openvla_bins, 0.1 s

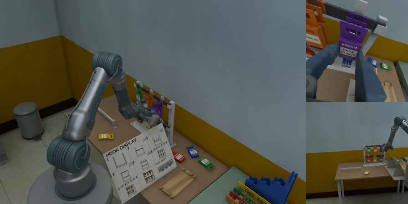R 16 79 1625, 65 12 75, 65 42 -63, 49. Base. Camera 1240, 1 -84 -55

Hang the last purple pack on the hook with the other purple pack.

131 128 130 128 128 128 126 128 128 128
